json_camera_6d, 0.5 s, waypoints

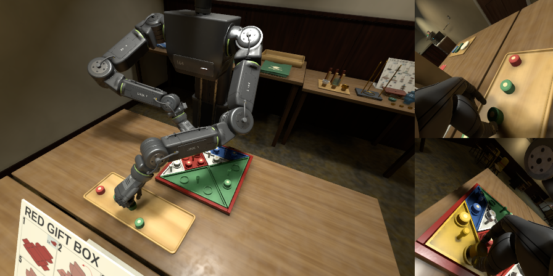R -71 24 827, -6 78 63, 84 38 -39, 13, tips 13 21 104, 13 56 105, 6 37 53, -9 35 47, -18 35 43. L -248 201 596, -6 77 63, 82 -31 47, 21, tips 12 -16 104, 13 -63 105, 6 -37 62, -8 -34 55, -18 -33 50. Base. Camera 594, 7 -77 -63
{"right": {"position": [-0.071, 0.024, 0.827], "rotation": [0.545, -0.501, 0.672, 0.836, 0.384, -0.392], "gripper": 0.013, "thumb": [0.013, 0.021, 0.104], "index": [0.013, 0.056, 0.105], "middle": [0.006, 0.037, 0.053], "ring": [-0.009, 0.035, 0.047], "little": [-0.018, 0.035, 0.043]}, "left": {"position": [-0.248, 0.201, 0.596], "rotation": [-0.562, -0.549, 0.619, 0.825, -0.315, 0.469], "gripper": 0.021, "thumb": [0.012, -0.016, 0.104], "index": [0.013, -0.063, 0.105], "middle": [0.006, -0.037, 0.062], "ring": [-0.008, -0.034, 0.055], "little": [-0.018, -0.033, 0.050]}, "base": [0.000, 0.000, 0.000]}

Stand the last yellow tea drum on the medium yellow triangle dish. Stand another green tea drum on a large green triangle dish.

{"right": {"position": [-0.072, 0.031, 0.834], "rotation": [0.545, -0.501, 0.672, 0.836, 0.384, -0.392], "gripper": 0.000, "thumb": [0.014, 0.033, 0.101], "index": [0.014, 0.045, 0.102], "middle": [0.006, 0.037, 0.053], "ring": [-0.009, 0.035, 0.047], "little": [-0.018, 0.035, 0.043]}, "left": {"position": [-0.250, 0.216, 0.608], "rotation": [-0.562, -0.550, 0.617, 0.824, -0.310, 0.474], "gripper": 0.016, "thumb": [0.012, -0.020, 0.104], "index": [0.013, -0.058, 0.105], "middle": [0.006, -0.037, 0.062], "ring": [-0.008, -0.033, 0.055], "little": [-0.017, -0.033, 0.050]}, "base": [0.000, 0.000, 0.000]}
